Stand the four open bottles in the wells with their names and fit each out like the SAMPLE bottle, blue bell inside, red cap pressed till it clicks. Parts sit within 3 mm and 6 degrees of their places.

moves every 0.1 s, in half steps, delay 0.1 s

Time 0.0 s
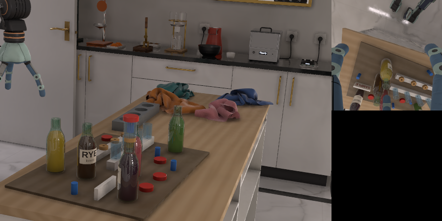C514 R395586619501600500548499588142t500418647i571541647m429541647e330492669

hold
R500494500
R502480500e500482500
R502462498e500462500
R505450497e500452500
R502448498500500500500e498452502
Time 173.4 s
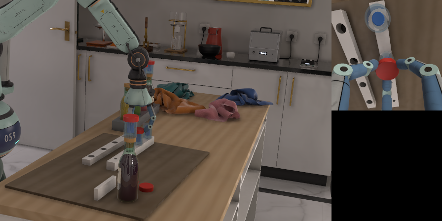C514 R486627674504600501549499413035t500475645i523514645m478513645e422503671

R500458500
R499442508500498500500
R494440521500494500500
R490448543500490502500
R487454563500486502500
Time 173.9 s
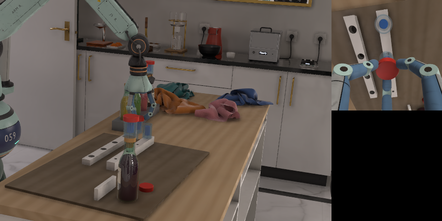C514 R485615677504600501552499414035t500475645i523514645m478513645e416497672

R486456579500482500500
R483456584500480500500
R483456586500478500500
R484454591502478500500
R481454592502478502500
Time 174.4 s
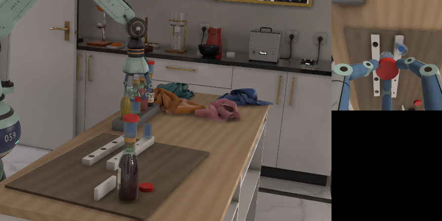C514 R481602699504600501567498425035t500475645i523514645m478513645e409491681

R482454588500480502500
R482454588500480500500
R482454588502478500500
R483454586502478500500
R483456586502480500500
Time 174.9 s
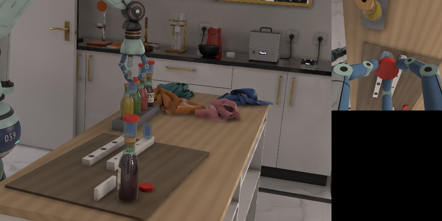C514 R476589724503600502580498440035t500475645i523514645m478513645e403488690

R482456590500480500500
R484458589500480500500
R486470579502482500500
R486482565502484500500
R490494547500488502500
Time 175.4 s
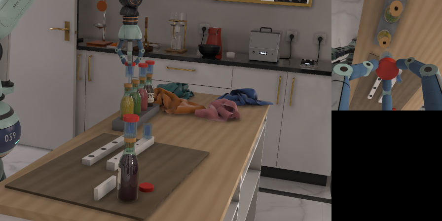C514 R471579747503600502590498456035t500475645i523514645m478513645e400489699

R494502533500492500500
R499504516502496500500
hold
hold
hold
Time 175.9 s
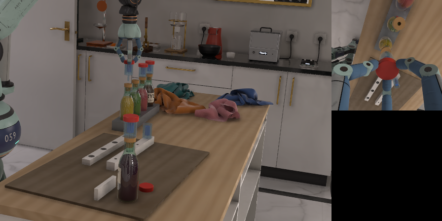C514 R470579753502600503592499461035t500475645i523514645m478513645e401491702

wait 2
R500504500
R500506500
R500508500
R500510500
R500510500
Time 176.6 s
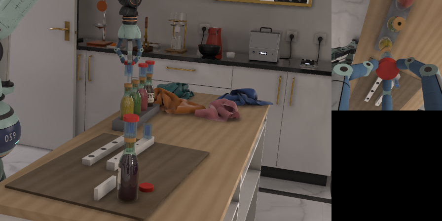C514 R470580753502600503592499461035t500475645i523514645m478513645e401491702

R500510500
R500510500
R500510500
R498510500
R498510500
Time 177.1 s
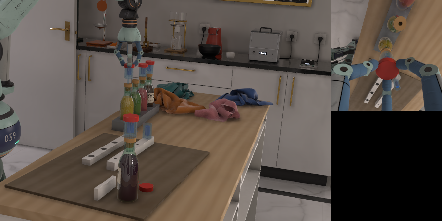C514 R470583753502600503592499461035t500475645i523514645m478513645e402491703

R500510500
R500510500
R498510500
R498510500
R498510498
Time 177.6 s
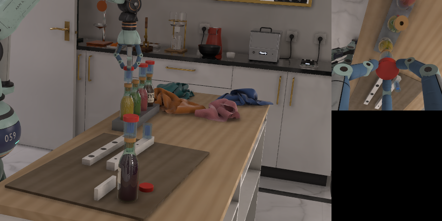C514 R470586753502600503592499461035t500475645i523514645m478513645e402492703

R498510498
R500510500
R500510500
R500506500
hold
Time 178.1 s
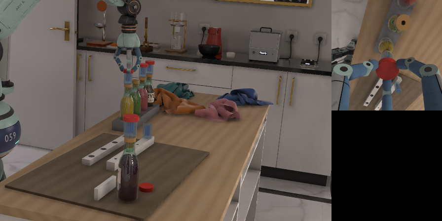C514 R470588753502600503592499461035t500475645i523514645m478513645e403492703

hold
Rt500515494i480488490m519489490
R500502500500498500500t500499500i499500500m501500500
Rt500498500i502501500m498501500
R500500500t500496500i503502500m497502500
R500494498500502500500t500489500i509505500m490505500
R501484494t500475501i521511501m478512501
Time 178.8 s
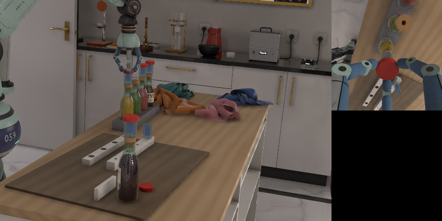C514 R469588753503600503592499462041t500472645i525516645m476514645e403492703

R503472482t500480501i518509501m482510501
R506468467498500500500i512506501
R510482443
R514502423498500502500
R516522409
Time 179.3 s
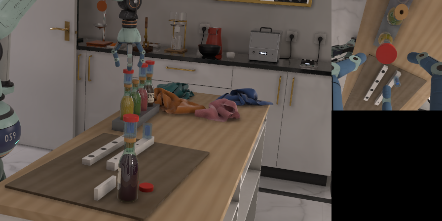C514 R471583745503600502592498461084t500450646i544525647m457525646e401489699

R518534400
R518538400498500500500
R518538398
R519540396496500501500
R517540395
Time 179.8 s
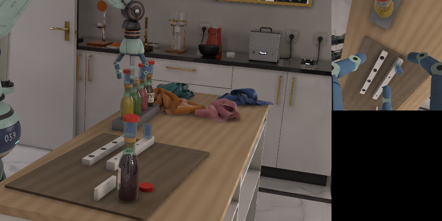C514 R476591719502600502592498461085t500450646i544525647m456525646e403488689

R519540396
R518538398498500500500
R518538400496500499500
R516540399
R518538400496500499500
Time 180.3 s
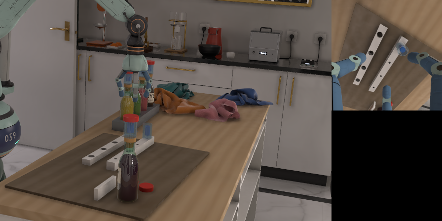C514 R481602690502600500592498461085t500450646i544525647m456525646e408490678

R519540396
R518538400
R518540398498500502500
R518538400
R518538400496500499500
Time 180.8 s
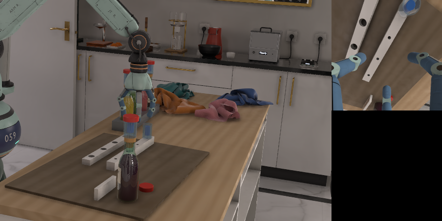C514 R486613662501600498592498461085t500450646i544525647m456525646e416497667

R519538396
R519540396496500499500
R519540396
R518540398496500499500
R519538396
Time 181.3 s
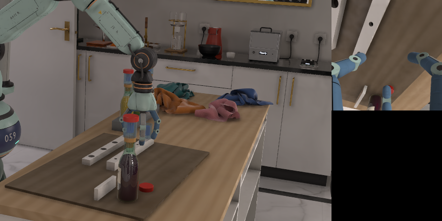C514 R491624634501600496592498461085t500450646i544525647m456525646e423508653

R518538400
R518540398496500499500
R518538400
R515532413
R513528425
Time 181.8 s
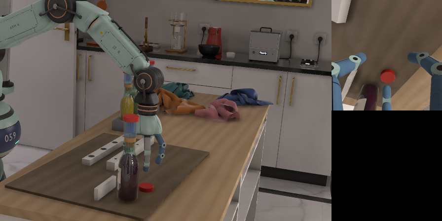C514 R495634606501600494592497461085t500450646i544525647m456525646e428524639

R511520447
R506514467498500500500
R503508484
hold
hold
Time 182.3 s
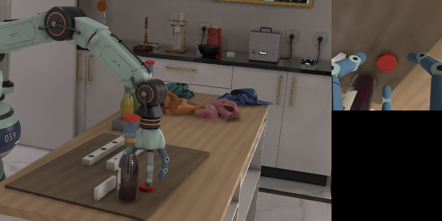C514 R498639593501600494592497461085t500450646i544525647m456525646e429535632

hold
R500512500t500506501i495497500m505497501
R500522500t500512501i490494500m511494501
R500524498t500512500
R500520498t500512500i489494500m511494500
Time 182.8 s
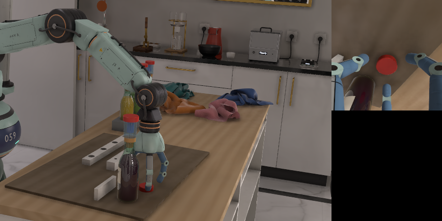C514 R498642593501600493592497461071t500458647i538522647m462522647e430536631

R500514500t500513500i489494500m511494500
Rt500512500i489494500m511493500
Rt500505500m507496500
Rt500509497i488493496m512493496
Rt500520491i475486487m525486486
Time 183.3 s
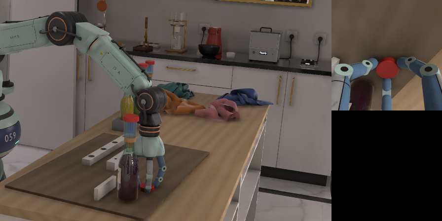C514 R498645592501600493592497461041t500472647i525515647m475514647e430538631

Rt500530484i464480475m536479474
Rt500530483i463479474m537479473
Ri463479473
Rt500529484m537479473
R500492502
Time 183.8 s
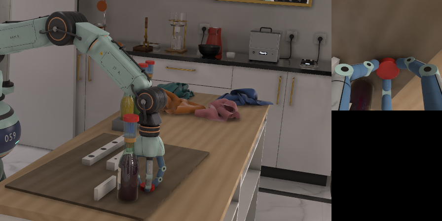C514 R498645592501600493592497461035t500476645i523513646m477513646e430538631

R499482506
R498472520
R499468538504500501500
R498470567506500501500
R497476587508500501500
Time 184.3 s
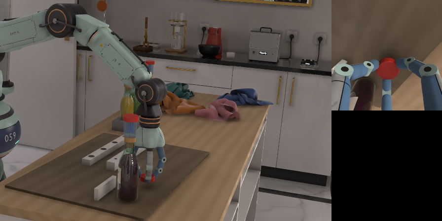C514 R498639599501600495592497461035t500476645i523513646m477513646e430532634

R497476599510500502500
R497476605510500502500
R497476607510500502500
R497476607512500502500i462480473m538480473
R495476607512500502500
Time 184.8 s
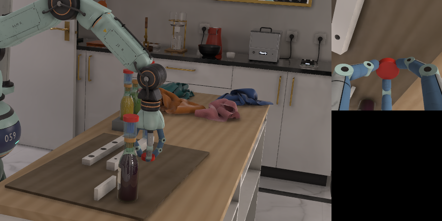C514 R497632627500600503592501461035t500476645i523513646m477513646e429520645

R495476607510500502500
R497476605510500502500
R497476607512500502500
R497476607512500502500
R497476607510500502500
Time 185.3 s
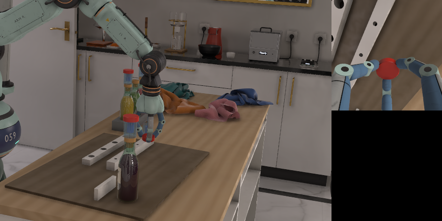C514 R495625656499599512592506461035t500476645i523514646m478513646e427512658

R495476605510500502500
R495478605512500502500
R498486593510500500500
R498496577508500499500
R498502559508500501500
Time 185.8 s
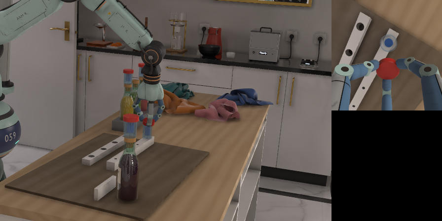C514 R495620684498598520592510462035t500476645i523514646m478513646e425508670

R498508536
R501506518
hold
hold
hold
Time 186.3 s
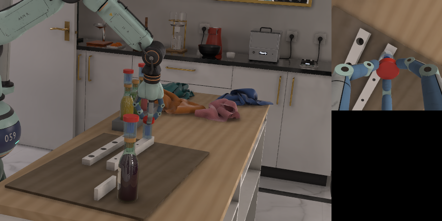C514 R494621691497597523592512462035t500476645i523514646m478513646e426508673

R498508500
R496516501
R497514506
R499508508
R498504510
